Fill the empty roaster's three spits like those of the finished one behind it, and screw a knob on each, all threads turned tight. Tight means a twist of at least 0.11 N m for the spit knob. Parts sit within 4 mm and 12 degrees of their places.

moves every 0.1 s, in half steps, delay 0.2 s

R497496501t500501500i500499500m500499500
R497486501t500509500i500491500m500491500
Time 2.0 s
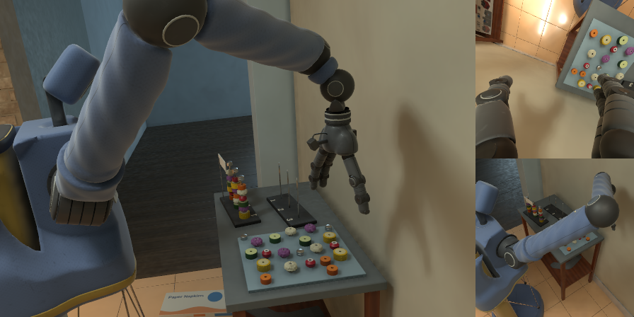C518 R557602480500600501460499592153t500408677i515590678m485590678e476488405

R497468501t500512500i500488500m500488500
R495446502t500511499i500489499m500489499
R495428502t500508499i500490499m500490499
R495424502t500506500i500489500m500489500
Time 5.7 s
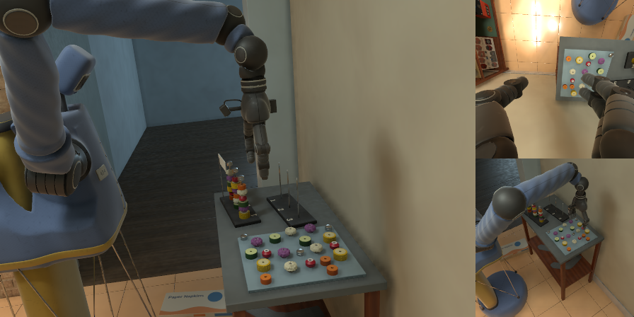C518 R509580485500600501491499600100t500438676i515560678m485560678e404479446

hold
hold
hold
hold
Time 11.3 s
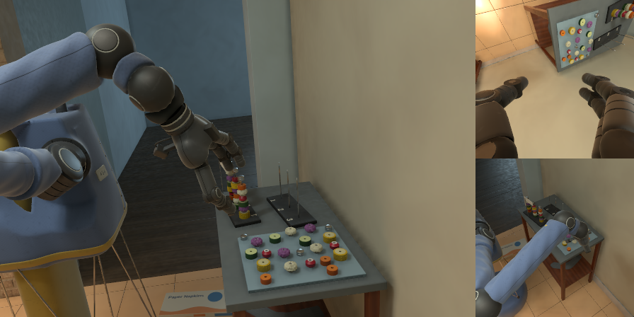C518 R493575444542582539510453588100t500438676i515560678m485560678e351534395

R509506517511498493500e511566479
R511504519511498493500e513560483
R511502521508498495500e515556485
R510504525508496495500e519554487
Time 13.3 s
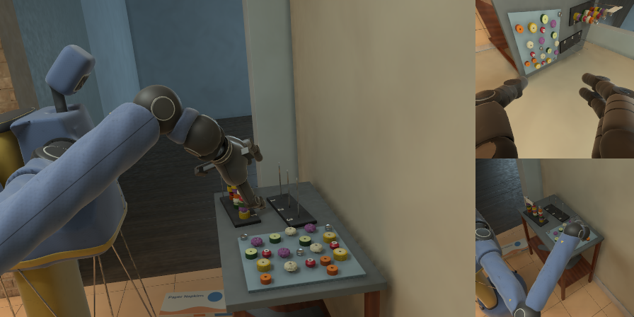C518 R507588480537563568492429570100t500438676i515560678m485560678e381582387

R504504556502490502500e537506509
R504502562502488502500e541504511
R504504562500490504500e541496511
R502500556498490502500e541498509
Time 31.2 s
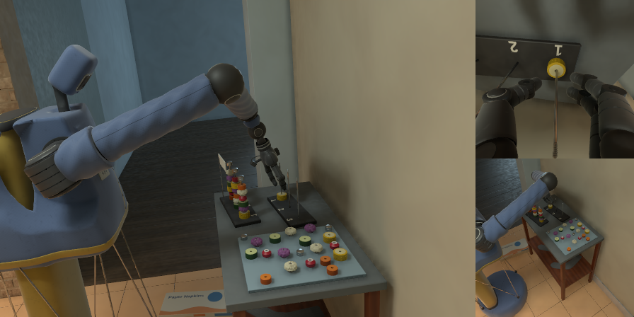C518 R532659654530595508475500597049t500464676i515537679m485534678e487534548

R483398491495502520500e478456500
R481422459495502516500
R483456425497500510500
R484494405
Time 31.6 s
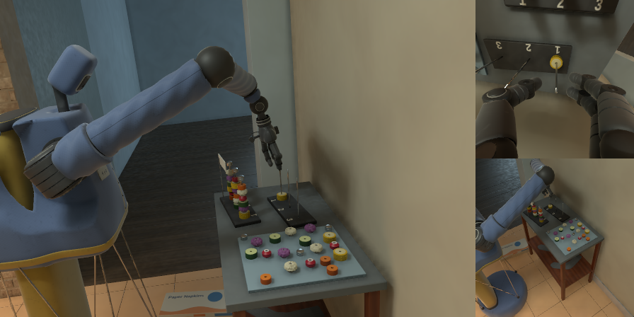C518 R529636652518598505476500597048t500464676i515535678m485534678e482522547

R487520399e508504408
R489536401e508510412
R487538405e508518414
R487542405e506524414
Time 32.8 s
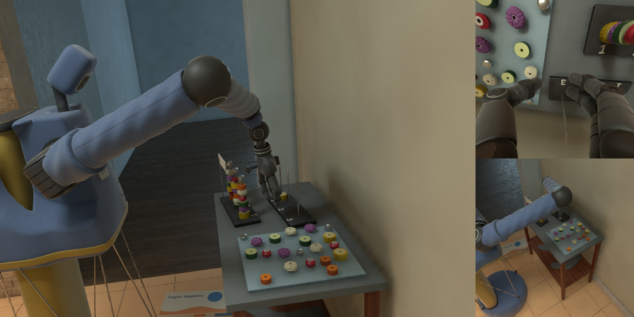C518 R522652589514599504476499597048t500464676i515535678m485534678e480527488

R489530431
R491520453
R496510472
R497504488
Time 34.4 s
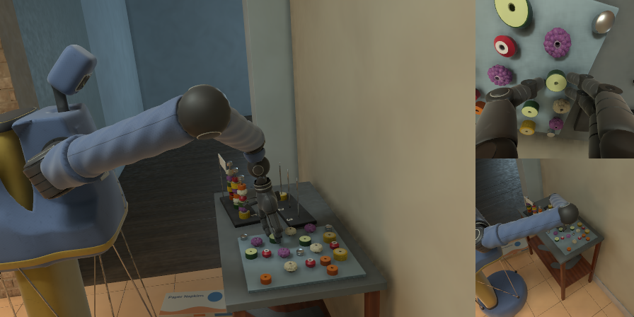C518 R519675566514599503475500597035t500471677i515529678m485528678e479540470

Rt500505498i500497498m500498499
Rt500508496i500494497m500495498
Rt500509497
Rt500509497i500492498m500493498
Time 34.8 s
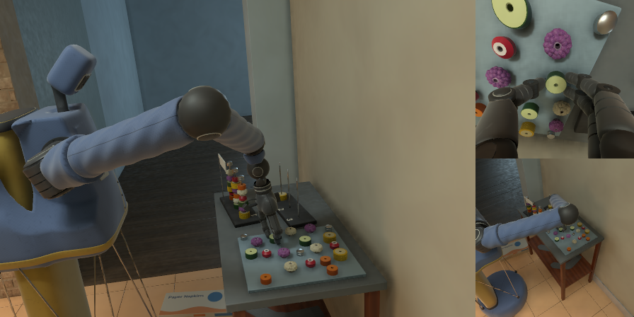C518 R518676566514599503475500597033t500472677i515528678m485528678e479541470

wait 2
R498474502
R499448508
R506426526e491462513
R515416549e498456536
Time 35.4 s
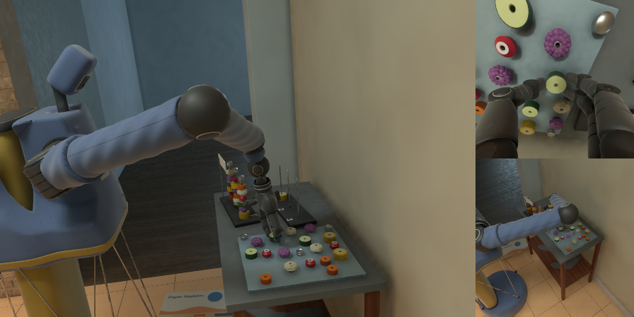C518 R519673566514599503475500597032t500473676i515527678m485527678e479540470

R521420570e506460555
R524430582500502502500e511464567
R526436584
R526434584
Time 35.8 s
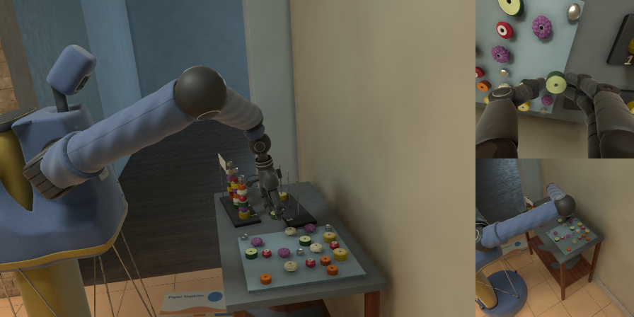C518 R522656578514599503475500597032t500473676i515527678m485527678e478531477

R524434584500500498500
R524434584e505470577
R524434584e503470580
R526436584e503476580
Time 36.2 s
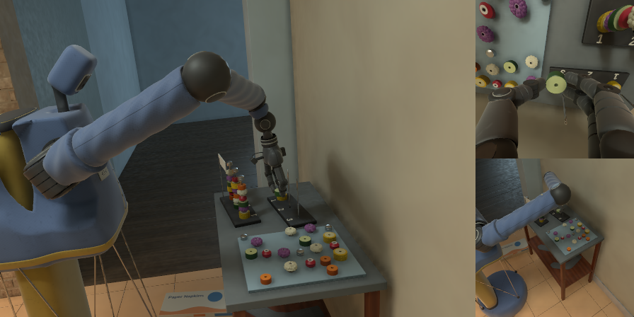C518 R529642596513599503475500597032t500473676i515527678m485527678e480524494

R528442588e504484584
R528452592e504490588
R524472586e506500587
R521490576e507510577
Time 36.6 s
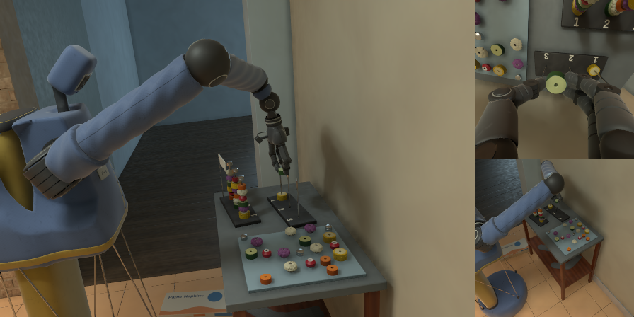C518 R535629615513599503475500597032t500473676i515527678m485527678e480517512

R515506549
R504514522
R500508506
R498500502
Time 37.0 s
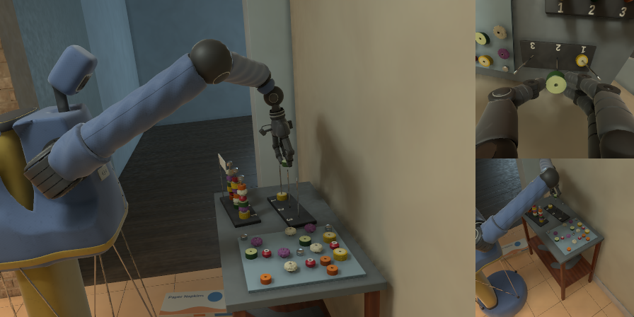C518 R539628629513599503475500597032t500473676i515527678m485527678e481518529

hold
hold
hold
hold
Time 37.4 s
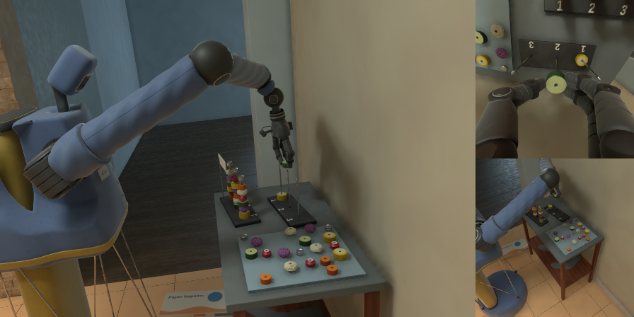C518 R539629629513599503475500597032t500473676i515527678m485527678e482519529

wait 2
R496508502
R496516500
R498518500
R498514502
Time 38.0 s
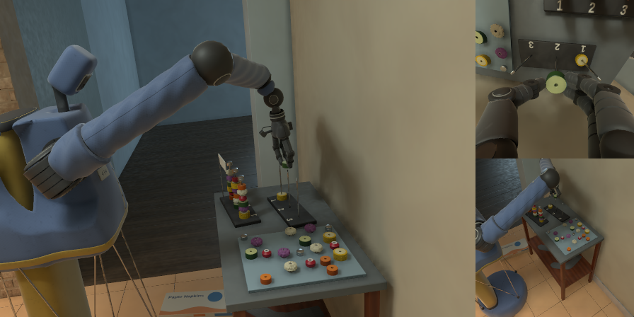C518 R539630629513599504475500597032t500473676i515527678m485527678e482519529

R498510502
R498508502
hold
hold
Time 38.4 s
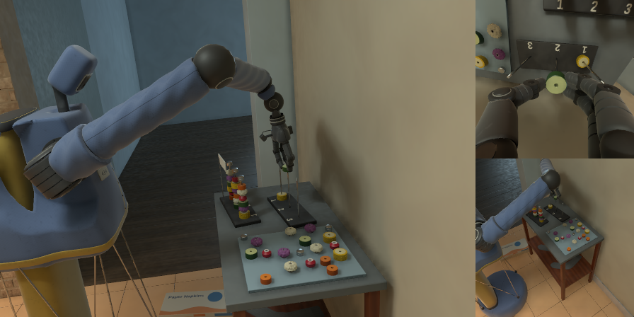C518 R539634629513599504475500597032t500473676i515527678m485527678e483521529

hold
R496522502500500498500
R496548500500500494500
R496572500503500484500e517534487
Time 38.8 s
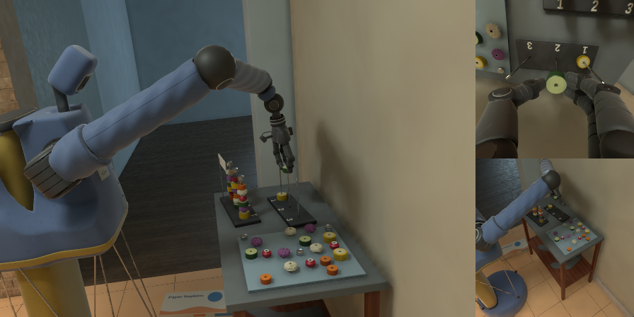C518 R539635629513599504475500597032t500473676i515527678m485527678e483522529

R494590500506500476500e519540481
R492596499506500478500e523552488
R494596498503500484500e524558496
R496592500503500490500e522558504
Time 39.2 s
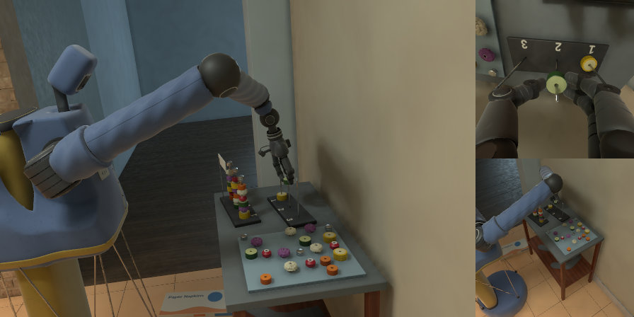C518 R539650629523597506476500597031t500473676i515527678m485527678e486528526

R498584500e520556507
R498560498
R498536498t500506498i500495499m500494498
R498516498t500502500i500498500m500498500
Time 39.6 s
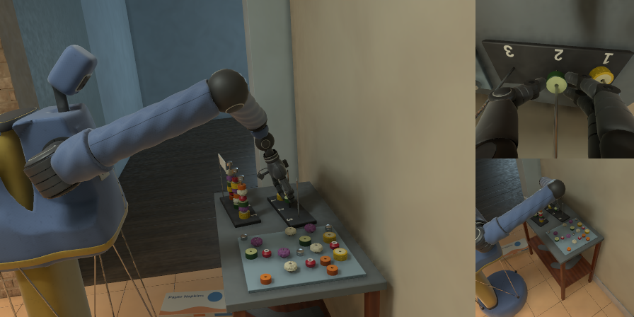C518 R539670629531595508476500597031t500474676i515527678m485527678e491540527

Rt500499500i500501500m500501500
R498500500t500498500i500502500m500502500
Rt500496500i500503500m500503500
Rt500496500i500504500m500503500
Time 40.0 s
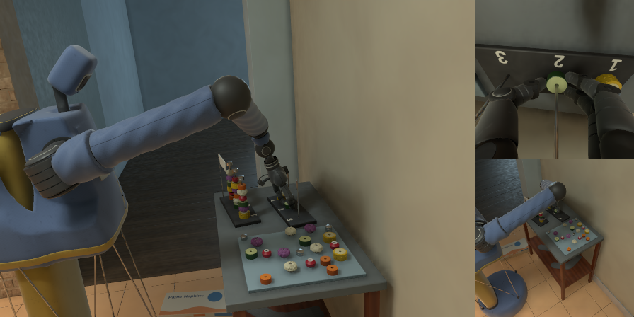C518 R539675629531595508476499597033t500473676i515529678m485529678e492543527

Rt500494500i500505500m500503499
Ri500506501m500502500
Ri500506501m500501500
hold
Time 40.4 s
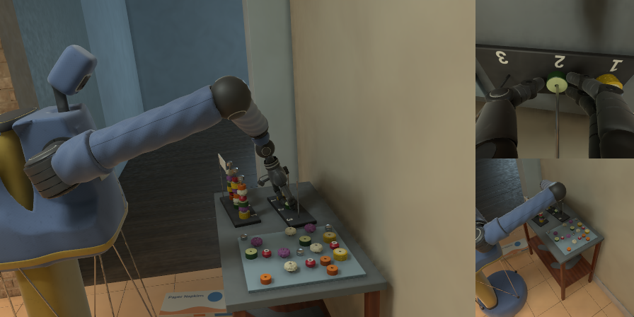C518 R539675629531595508476500597041t500468676i515531677m485532678e492543527

Ri500505501
Ri500505501
Ri500505502
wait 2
R498476502
R498450502
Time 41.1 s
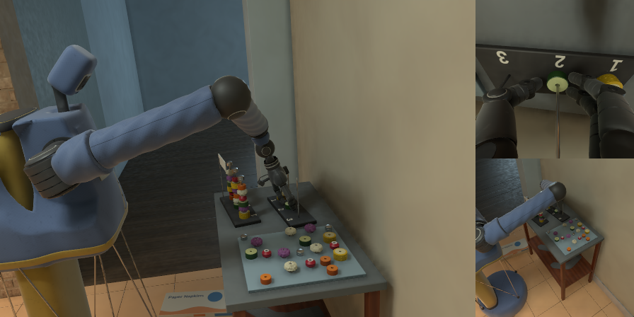C518 R539675629531595508476499597046t500465676i515535678m485533678e492543527

R496420502i500498500e484454495
R494400502498500502500i500496499e478442494
R488392501497500510500e478444496
R486394499495500518500e478450500
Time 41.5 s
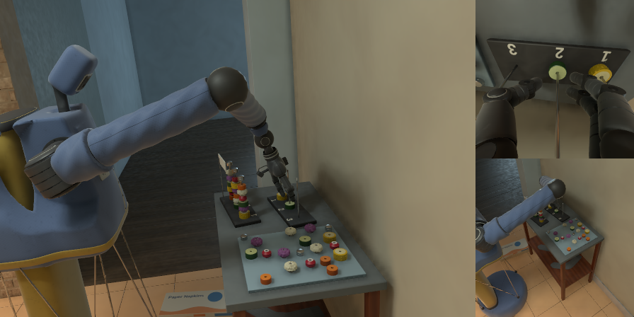C518 R538662629531595508476500597047t500465676i515537679m485533678e490536525

R486392497495500520500e478452506
R480398493495500520500t500503500i500496500m500497500e478454504
R477422462495502516500t500502500i500498500m500498500e482464475
R475454430497502510500t500502500i500497500m500498500e486478441
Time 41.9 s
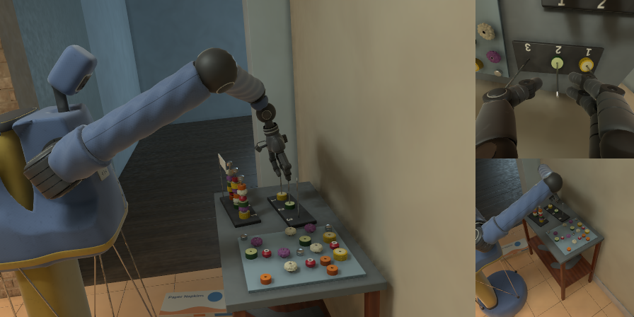C518 R535639628519598505475500597046t500465676i515534678m485533678e484523524

R474486408500500506500t500502500i500498500m500498500e490492417
R475510402t500499500i500499500m500499500e492506413
R477524402498500504500t500500501e494514413
R477528404e492518415
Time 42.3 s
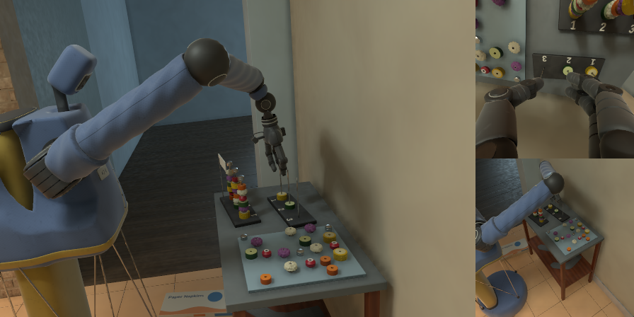C518 R530631611513599504476499597040t500468676i515531678m485531678e480517512

R474528406e488518413
R473528404498500504500e486520415
R475528402e482520413
R477530404e478522412
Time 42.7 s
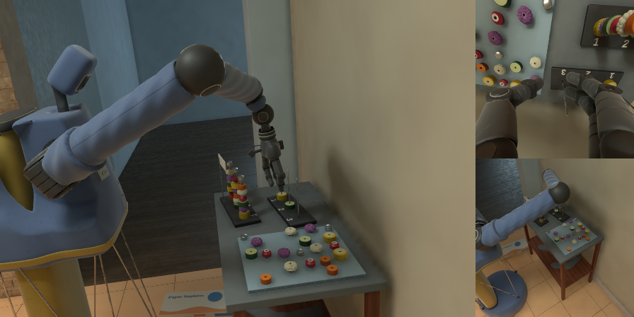C518 R525638589512599503476500597040t500468677i515531678m485530678e477519491

R475528404e474522414
R477526404498500504500e472522416
R475526402e470526416
R475528402e466530415
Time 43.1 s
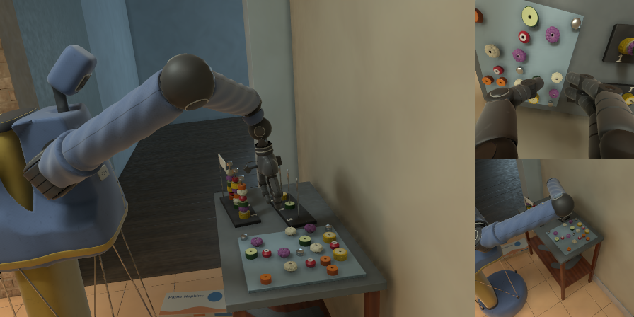C518 R520644567511599503476500597040t500468677i515531678m485530678e472523471

R475528404500502502500e462530417
R475528404e457530419
R477528404498500502500e457532423
R477528404e455534425
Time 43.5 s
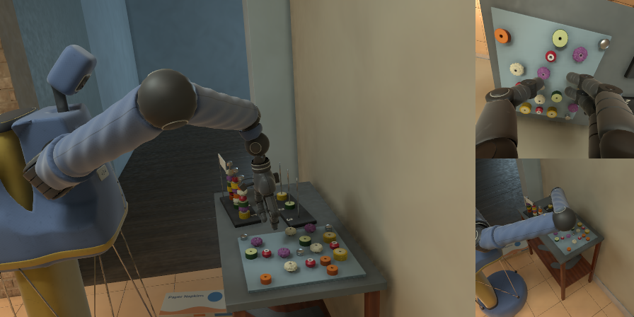C518 R515651545509600503476499597040t500468677i515531678m485530678e463529452

R475528404498500502500e451534426
R474528406498500502500e449534428
R478524416500500502500e450534436
R481518431
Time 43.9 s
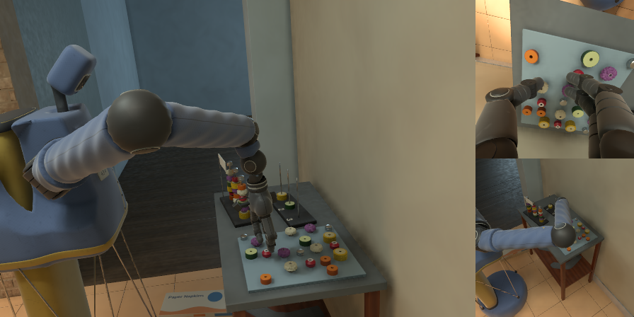C518 R510658522508600502476500597040t500468677i515531678m485530678e452535435

R487512451498500502500
R492508471
R495502488
hold
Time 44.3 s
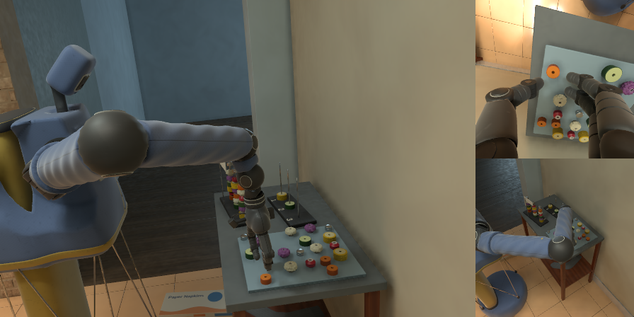C518 R507662508507600502476499597040t500468677i515531678m485530678e443541423

hold
hold
hold
R500518502
R500538500
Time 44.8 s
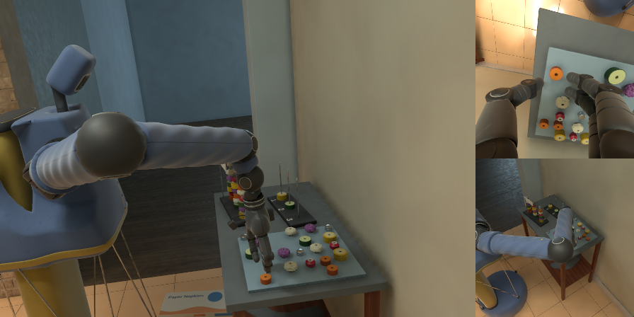C518 R507663507507600502476500597040t500468677i515531678m485530678e442542422

R498546500
R498546500t500505499i500496500m500496500
R498534502t500513499i500488500m500488500
R498522502i500488500m500488500
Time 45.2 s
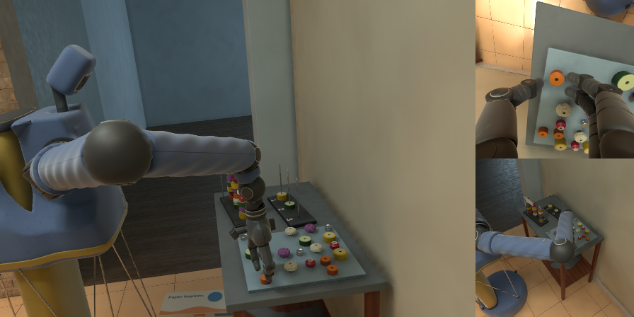C518 R507671507506600502476500597040t500468677i515530678m485530678e444546422

R498510502t500502500i500498500m500499500
Rt500503498i500499498m500498498
Rt500507497i500496498m500496498
Rt500508497i500495498m500495498
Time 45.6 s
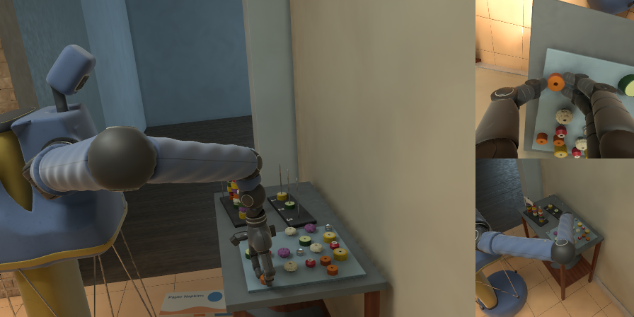C518 R507675507507600502476500597026t500475677i515523678m485524678e445549422

Rt500508498m500494499
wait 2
R498476504
R499450508
R508432531
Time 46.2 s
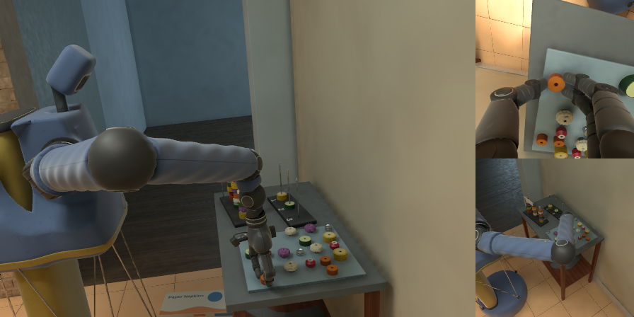C518 R507676507507600502476500597025t500476676i515523677m485523678e445549422

R518426555
R529436576
R534450589e553462570
R534458593e553462574
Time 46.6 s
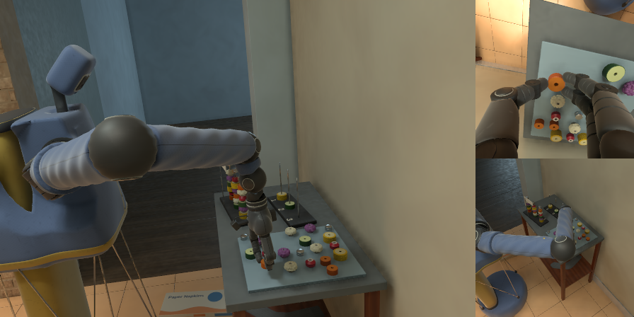C518 R510663513507600502476500597025t500476676i515523677m485524678e447543426

R534458591e549468572
R534456591e547472573
R534456591e545476575
R534456593e541478575
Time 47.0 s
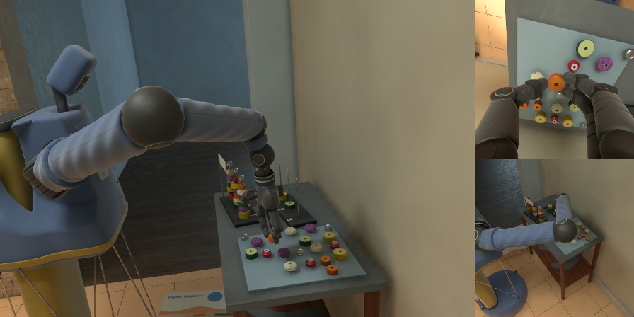C518 R517654533506600502476500597025t500476676i515523677m485524678e459534443

R534456593e539478579
R534456593e537482579
R532458590500502498500e533482580
R532458590e531482580
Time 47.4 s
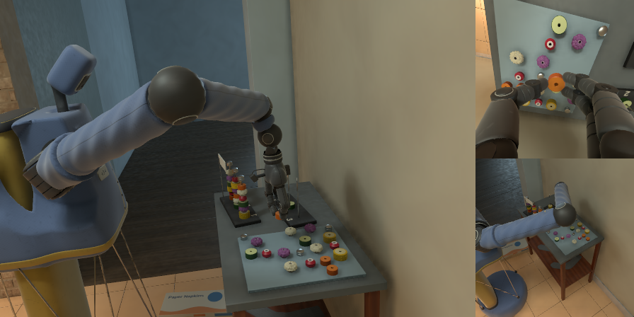C518 R525644553506600502476500597025t500476676i515523677m485524678e468527461

R532456590e528484582
R532458590e524484586
R534460593e520482590
R536462595e509462603
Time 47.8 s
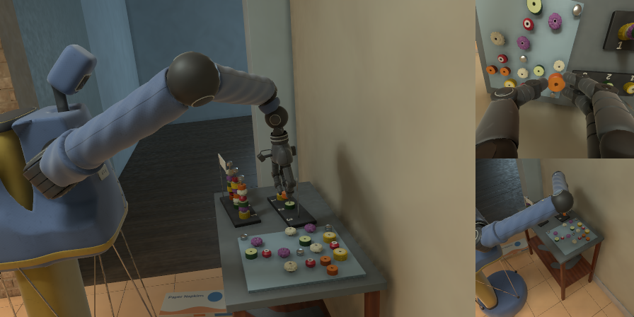C518 R533635574506600501477500597025t500476676i515523677m485524678e475522480

R534468595e507466605
R528480584e514494587
R525494572e517510571
R517508545
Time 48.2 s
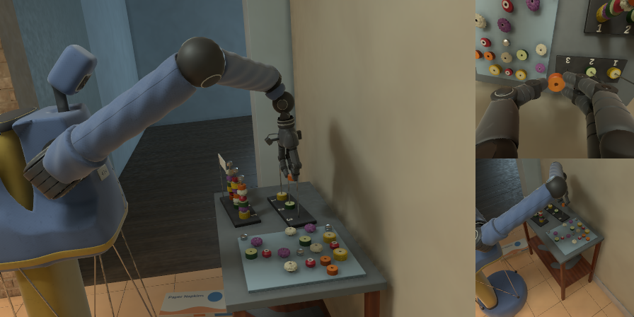C518 R541628594506600501477500597025t500476676i515523677m485524678e477515503

R507514521
R502508506
hold
hold
